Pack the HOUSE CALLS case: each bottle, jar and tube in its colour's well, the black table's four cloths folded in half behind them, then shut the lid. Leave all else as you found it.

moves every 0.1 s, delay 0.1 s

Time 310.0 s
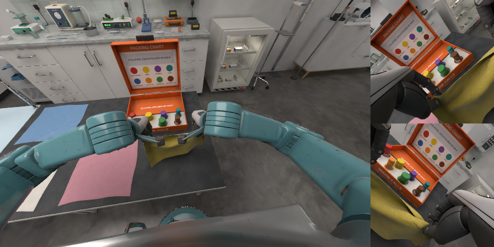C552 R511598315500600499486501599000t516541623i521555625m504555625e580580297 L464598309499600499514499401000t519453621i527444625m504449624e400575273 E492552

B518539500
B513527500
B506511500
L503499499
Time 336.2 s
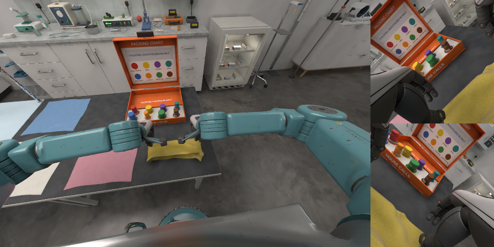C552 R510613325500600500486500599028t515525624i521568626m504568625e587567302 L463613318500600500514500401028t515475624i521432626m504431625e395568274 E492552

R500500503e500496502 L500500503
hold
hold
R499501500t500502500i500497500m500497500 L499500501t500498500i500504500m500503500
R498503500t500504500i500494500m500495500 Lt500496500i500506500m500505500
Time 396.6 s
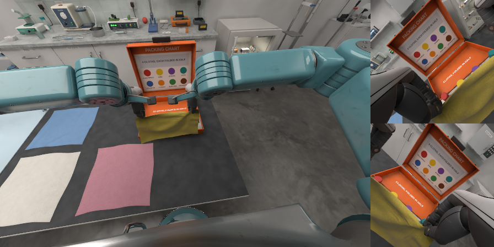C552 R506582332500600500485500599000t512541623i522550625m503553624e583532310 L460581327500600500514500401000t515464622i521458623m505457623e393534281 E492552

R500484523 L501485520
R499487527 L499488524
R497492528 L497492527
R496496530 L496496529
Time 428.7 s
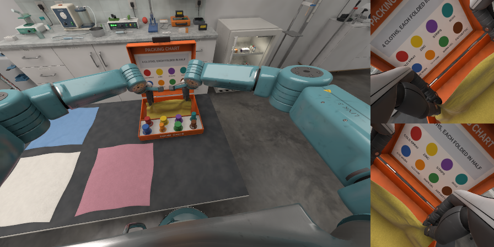C552 R501605374500600500486500599000t512541623i521549625m503552624e567546313 L456606368500600500514500401000t510462625i522452625m504449626e410547290 E492552

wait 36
R500498501 L500498501
R500496501501500500500 L500496501501500500500
R500492502502500500500 L500492502502500500500
R500489504503500500500 L499489503503500500500
R499485506503500500500 L498485506504500500500
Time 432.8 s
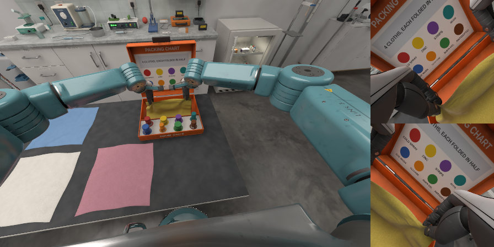C552 R501604375500600501486499599000t512541623i521549625m503552624e567546313 L456604369499600501514501401000t510462625i522452625m504449626e410546290 E492552

R499484508504500500500e499490501 L498484508504500500500
R498485510505500501500 L499485510504500500500
R498487511505500501500 L499486511505500501500e503492502
R498488513505500501500 L498488513506500501500e503493502
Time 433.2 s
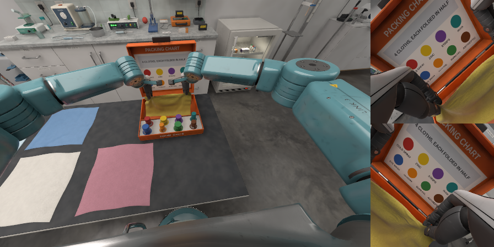C552 R500597378499600507486493599000t512541623i521549625m503552624e567542313 L456597372500600507514507401000t510462625i521453625m504449626e410544290 E492552

R498489515506500501500 L498490515507500501500
R498492517507500501500 L497492516507500501500
R498494518508500501500 L497494517507500501500
R498498517508500501500 L498497518508500501500
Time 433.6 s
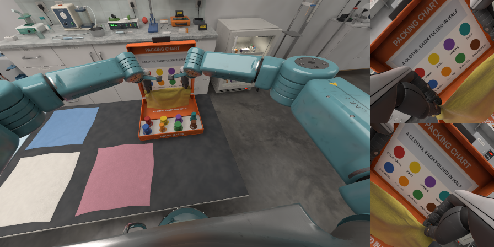C552 R499593385498599515486484598000t512541623i521549625m503552624e565541314 L455593378498599516514516402000t510462625i521453625m504449626e411543291 E492552

R498501516507500501500 L498501517508500501500
R498504514506500501500 L498504514506500501500
R498504511505500501500 L498505511505500501500
R499504508504500501500 L499504508504500500500
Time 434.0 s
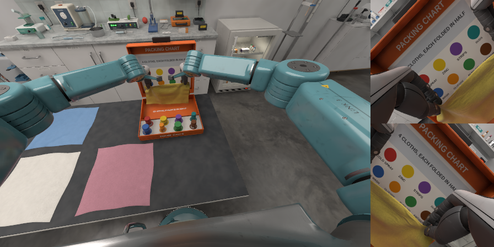C552 R498593392497597525486475596000t512541623i521549625m503552624e563544314 L453593386496597525514526404000t510462625i521453625m504449626e414545292 E492552

R500503505 L499503505
hold
R500500501501501500500
hold
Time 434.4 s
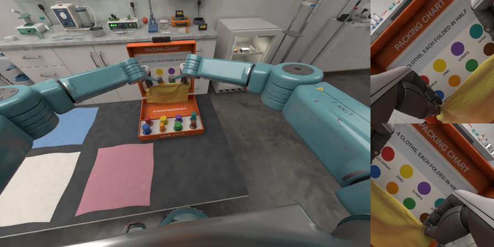C552 R498594395496596528486471595000t512541623i521549625m503552624e561545313 L453594388496596529513529405000t510462625i521453625m504449626e415546292 E492552

hold
R500502500 L500501500
R500503499 L500503499
R500505498500499500500 L500506498
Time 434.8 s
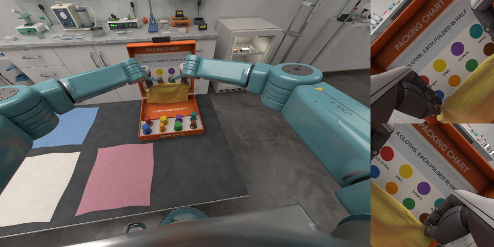C552 R498594395496596529487471595000t512541623i521549625m503552624e561545313 L453594388496596529514529405000t510462625i521453625m504449626e415546292 E492552

R500507497 L500508497
R501508493498500499500 L501508493499499500500
R502508489497500499500 L502507489
R502507486497500500500e508498500 L502506486498500500500e493498498
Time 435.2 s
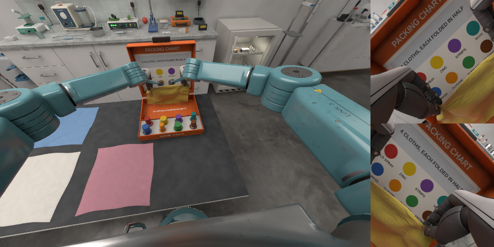C552 R498597393496596528486472595000t512541623i521549625m503552624e562547313 L453597387496596528514529405000t510462625i521453625m504449626e414548292 E492552

R502506485497500500500 L502506485497500500500
R502506485497500499500 L502506485497500500500
R502508486497500499500 L502508486497500500500
R502508486497500500500 L502508487496500499500
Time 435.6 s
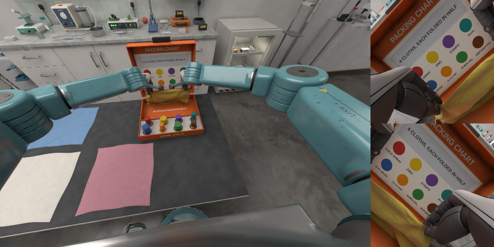C552 R499600387497597524486476596000t512541623i521549625m503552624e565546313 L454600380496597525514526404000t510462625i521453625m504449626e411548291 E492552

R503508487497500500500 L502509487496500499500
R502509487497500500500 L502509487497500500500
R501510488497500499500 L502510487497500500500
R502510488497500499500 L502510488
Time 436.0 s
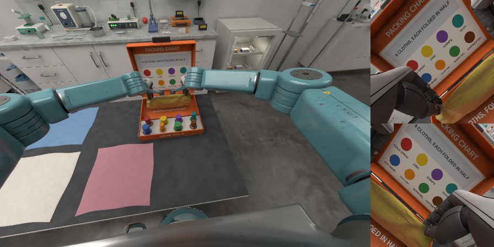C552 R500604381497598520486480597000t512541623i521549625m503552624e568548313 L455604375497598521514521403000t510462625i521453625m504449626e409549289 E492552

R502510488497500500500 L502510488497500499500
R502511489497500500500 L501511489497500499500
R502512490 L501512490497500500500
R501513490498500499500e501502499 L501513491498500500500
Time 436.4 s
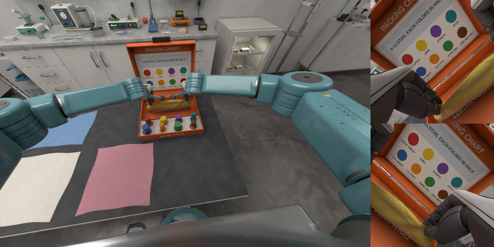C552 R501608376498599516486484598000t512541623i521549625m503552624e570550312 L456608370498599517515517403000t510462625i521453625m504449626e407551288 E492552

R501513491498500499500 L502513491498500500500
R501513492498500500500 L501514492498500500500
R501515492498500500500 L501515493498500500500e499504499
R501515494498500500500 L501515494498500499500e500503500
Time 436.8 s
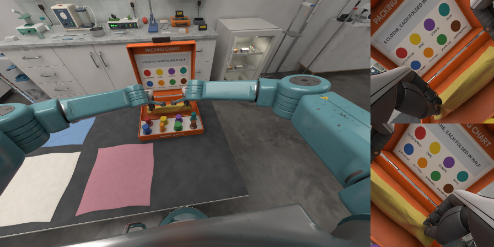C552 R501614372498599514486486598000t512541623i521549625m503552624e571552312 L456614366497599514515514402000t510462625i521453625m504449626e407554288 E492552

R501514495498500500500 L501514495
R500512496498500500500 L500512496499500500500
R500511497 L501510497499500500500
R500507499 L501507498
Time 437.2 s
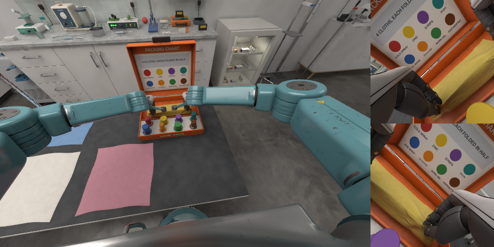C552 R501619369498599511486489598000t512541623i521549625m503552624e571555311 L457620363498599512515512402000t510462625i521453625m504449626e407555287 E492552

R501504499 L500504499499500500500
L500502500
R500501500
hold
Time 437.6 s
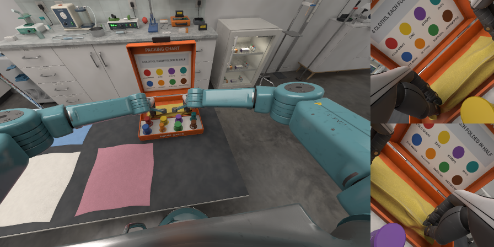C552 R502621369498599511486489598000t512541623i521549625m503552624e571556311 L457622363498599511515511402000t510462625i521453625m504449626e408556287 E492552

hold
R500501500499500500500
L500500501
R500501502499500499500 L499501502499501499500
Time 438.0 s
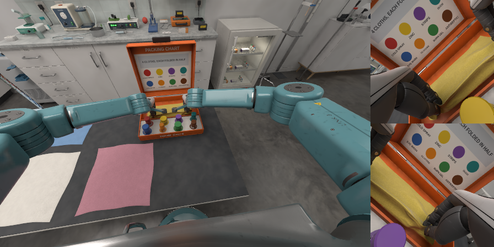C552 R501622369499599510486490598000t512541623i521549625m503552624e570556311 L457622363498599511515511402000t510462625i521453625m504449626e408556287 E492552

R500502502498500499500 L499502502498501499500
R499503503497500500500 L499503502497500500500
R500503503497500500500 L500503503497500500500
R500503503497500500500 L500503503496500499500
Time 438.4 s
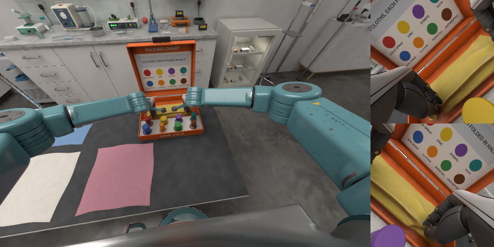C552 R501623370499600507486493599000t512541623i521549625m503552624e569556311 L457623363499600508514508401000t510462625i521453625m504449626e408556287 E492552

R500503503497500499500 L499503503496500499500
R499504503497500499500 L499503502497500500500
R500503502497500500500 L500503502498500500500
R500502501498500500500
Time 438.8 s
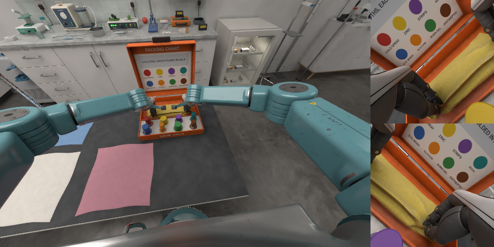C552 R501624371500600503485497599000t512541623i521549625m503552624e567556311 L457624364500600503514503401000t510462625i521453625m504449626e410556288 E492552

L500503501499500500500
hold
L499502500
hold
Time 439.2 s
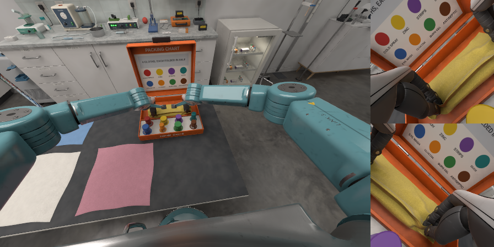C552 R501624371500600501485499599000t512541623i521549625m503552624e566556311 L457624365500600501514501401000t510462625i521453625m504449626e411556289 E492552

hold
hold
R500502501
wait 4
L500503500
hold
hold
Rt506527487 Lt509465484
Rt505518492i498488494m501498498 Lt507476490i498511495m501505496
Rt503499499i499506500m501509501 Lt506497497i500491501m500491499
Rt503485501i500516501m501514501 Lt505512500i500480501m501487500
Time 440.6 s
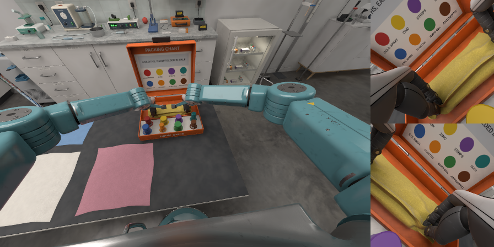C552 R501624371500600501485499599000t512541623i521550625m503553624e566556311 L457624365500600502514502401000t510462625i521453625m504449626e411556289 E492552

Rt504482502i501519500m501516502 Lt506515500i501480501m500483500
Rt502484502i501518499m500513501 Lt502515501i500483500m501484500
Rt500493501i500514499m500509501 Lt500506500i500493500m500487500
R500501500t500499500i500509499 Li500499500m500492500
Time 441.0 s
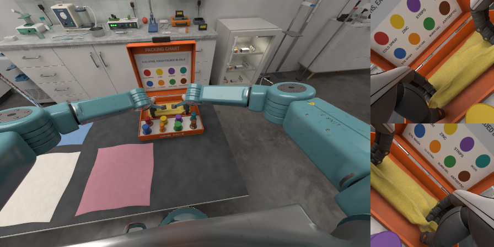C552 R501624371500600501485499599028t515525624i521568625m504569625e566556311 L457624365500600501514501401027t515475625i521432626m504432625e411557289 E492552

Ri500500501 Li500501500
Rt500501500i500495501
R500501500m500500501 Lm500500501
R500502500i500496500m500499501 Lm500502501
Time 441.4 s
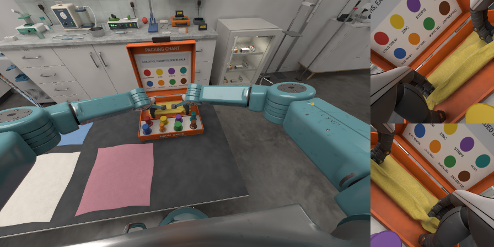C552 R501624371500600501485499599034t515524624i521573625m504573625e566556311 L457624365500600501514501401033t515476624i521431626m504425625e411557289 E492552

Ri500497500 L500501500m500503501
Ri500497500m500498500 L500502500m500503500
R500502500499500500500 Lm500503500
Rm500498500
L500502500m500502500
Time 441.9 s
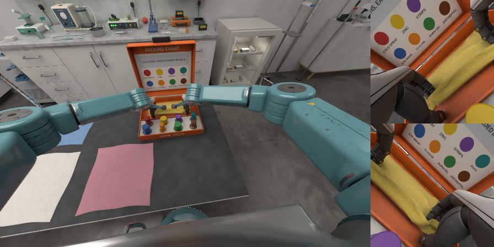C552 R501624371500600501486499599030t515524625i521569626m504571625e566556311 L457624365500600502514502401031t515476624i521431626m504429625e411557289 E492552

Lm500502500
hold
Ri500500499
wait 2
Ri500501500 L500502499m500500501
hold
Ri500501501
Rt500503500i500499501m500497500 Lt500497500i500504500m500503500
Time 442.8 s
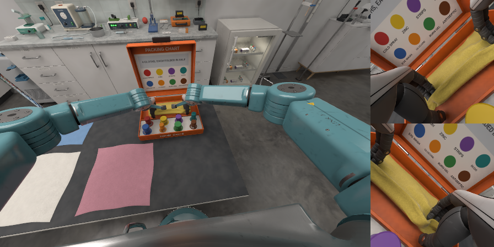C552 R501625371500600501486499599030t515524625i521569625m504569625e566556311 L457624365500600502514502401030t515476625i521431626m504431625e411557289 E492552

R500500499t500506500i500496500m500495500 L500501500t500495500i500506500m500505500
R500498499i500495500m500495500 L500499500499500499500t500495500i500506500m500505500
R500494500t500505500i500495500m500495500 L500494500t500495500i500506500m500505500
R500490500t500505500i500495500m500495500 L500490500499500500500t500495500i500506500m500505500
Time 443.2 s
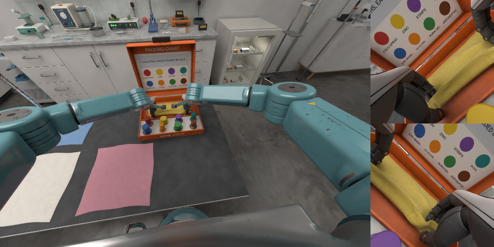C552 R501624371500600501486499599020t515530625i521565625m504565625e566556311 L457624365500600501514501401020t515471625i521437626m504436625e411557288 E492552

R500487500499500500500t500505500i500495500m500495500 L500487500499500500500t500495500i500506500m500505500
R500487501t500505500i500495500m500495500 L500487500t500495500m500505500
R500490502t500501500i500499500m500499500 L500490502499500500500t500495500m500504500
R499494504t501512496i499492497m500496498 L499494504499500500500t500495498i500505498m500502499
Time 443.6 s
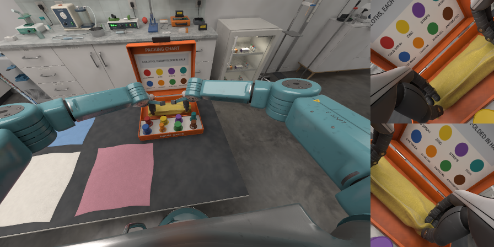C552 R501619371500600500485500599009t516535625i521559626m504559625e567554312 L457619365500600500514500401008t515466625i521443626m504442625e410554289 E492552

R499496509t502521492i499486495m500493497 L499497509t500498500i500501500m500501500
R498497515t502522491i499486495m500492497 L498498514
R497499517500501500500t501513494i500491496m500496498 L498499517
R497500513t500494502i500502501m500504502 L499499514
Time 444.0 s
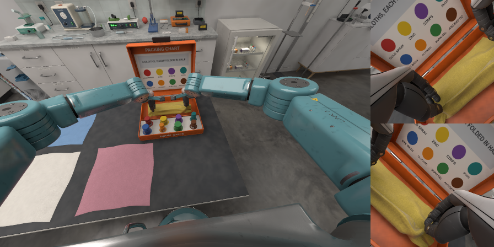C552 R501617376500600500486500599000t515546621i521554624m504552623e565553312 L456618369500600499514499401004t515463624i521444626m504444625e412553290 E492552

R499500506t501500500i500498499m500502501
Rt500492503i500504501m500504502
Ri500502501m500501501
Rt500495502m500501501
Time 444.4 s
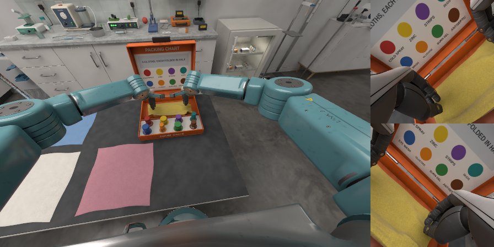C552 R500617378500600500486500599000t515541623i521556624m504556624e562553312 L456617372500600499514499401004t515463625i521444626m504444625e415553291 E492552

R500501500 L500501500
R500502500i500499500 L500502500
R500503500 L500502500
R500503500 L500502500
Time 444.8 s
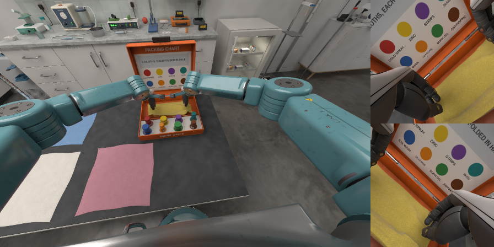C552 R500618378500600500486500599004t515537625i521556625m504556625e562553312 L456618372500600499514499401004t515463625i521444626m504444625e415554291 E492552

L500502500
R500502500 L500502500
hold
hold
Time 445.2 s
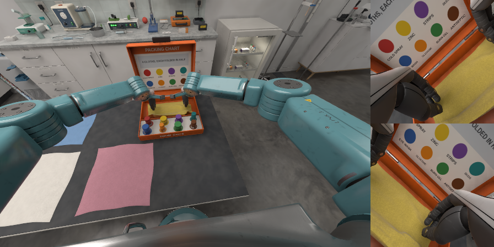C552 R500619378500600500486500599004t515537625i521556625m504556625e562554312 L456619372500600499514499401004t515463625i521444626m504444625e415554291 E492552

hold
R500500499
R500500498 L501500499
R500500498 L501500498
R500500496 L501500496
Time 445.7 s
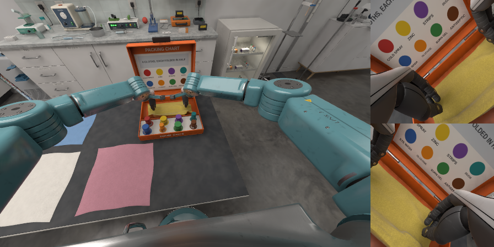C552 R500619378500600500486500599004t515537625i521556625m504556625e562554312 L456619371500600499514499401004t515463625i521444626m504444625e415554291 E492552

R500500495 L502500495
R500500494 L502500494
R500500494 L502500494
R501500494 L502501494
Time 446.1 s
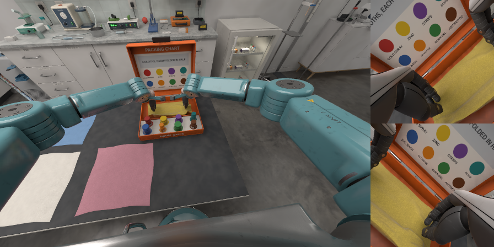C552 R500619375500600500486500599004t515537625i521556625m504556625e563554312 L457619369500600499514499401004t515463625i521444626m504444625e414554290 E492552

R501500494 L502501494
R500500494 L502500495
R500500494 L502500495
R500500494 L502500494
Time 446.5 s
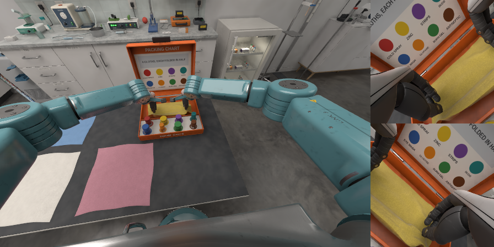C552 R500619373500600500486500599004t515537625i521556625m504556625e565554312 L458619367500600499514499401004t515463625i521444626m504444625e412554290 E492552

R500501495 L501501494
R500502495 L501502495
R501503495 L501503495
R501503495 L502503495
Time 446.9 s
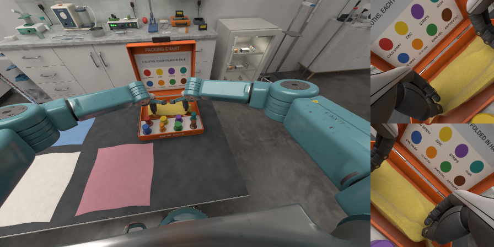C552 R500619371500600500486500599004t515537625i521556625m504556625e567554312 L458619365500600499514499401004t515463625i521444626m504444625e411555289 E492552

R500503495 L501503495
R500503495500499500500 L500504496
R500504496 L500505496
R500505497 L501505496
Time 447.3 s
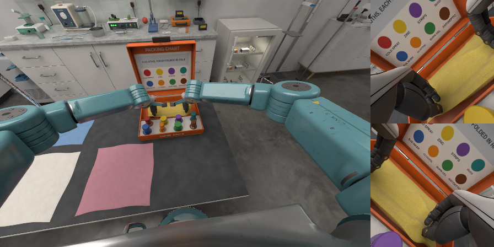C552 R501620369500600500486500599004t515537625i521556625m504556625e568555311 L458621363500600499514499401004t515463625i521444626m504444625e410556288 E492552

R500506497 L501505497
R500506497 L500505498
R501506498 L500505499
R500504499 L500504499
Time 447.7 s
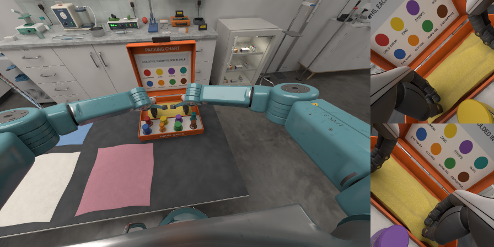C552 R501623367500600500486500599004t515537625i521556625m504556625e568556311 L459623362500600499514499401004t515463625i521444626m504444625e410557288 E492552

R500503500 L501503500
L501502500
L500501500
hold
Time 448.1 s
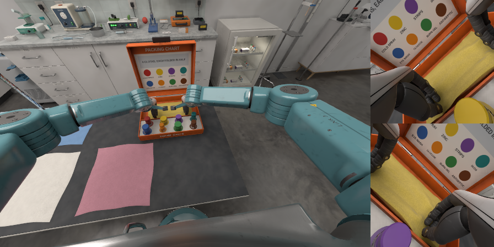C552 R501624367500600500486500599004t515537625i521556625m504556625e568557311 L459624361500600499514499401004t515463625i521444626m504444625e410558288 E492552

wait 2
R500501500 L500501500
R500502500 L500502500
R500503500 L500503500
L500502500
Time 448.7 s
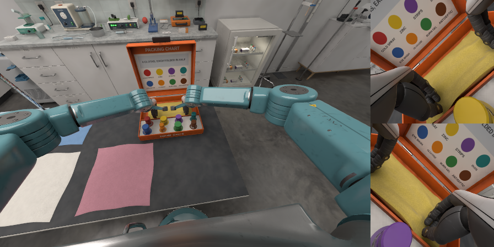C552 R501624367500600500486500599004t515537625i521556625m504556625e568557311 L459625361500600499514499401004t515463625i521444626m504444625e410558288 E492552

hold
R500501500
hold
Li500499499
R500500500
R501498500 L498499500
R502494501t499500500 L496494500
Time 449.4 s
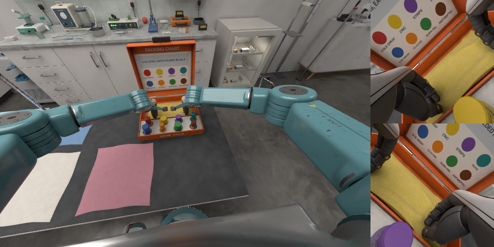C552 R501625367500600500486500599004t515537625i521556625m504556625e568558311 L459625361500600499514499401004t515463625i521444625m504444625e410558288 E492552

R502489501 L495489500i500500501
R502484501 L494484499501500500500
R503479502500501500500 L493480500
R503476503 L493476501
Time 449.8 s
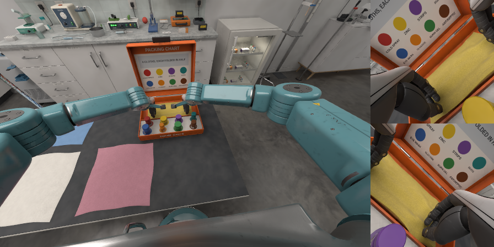C552 R501620367500600500485500599004t515537624i521556625m504556625e569556311 L457621361500600500514500401004t515463625i521443626m504444625e408556287 E492552

R501476504t501500500 L497475502
R500476504 L499476503
R499476505e499484503 L500476505500500501500e501485504
R499477506 L499478506e502485504
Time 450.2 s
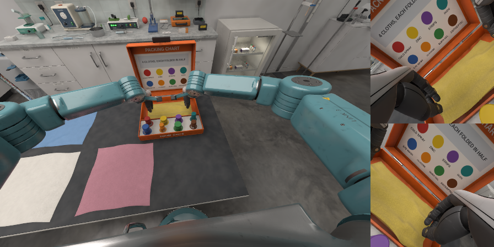C552 R502610369500600500486500599004t515537625i521556625m504556625e571551312 L455610362500600500514500401004t515463625i521444626m504444625e405552287 E492552

R499481505 L499481506
R499486504 L500486504
R499491503 L500491502
R500496501 L500495502
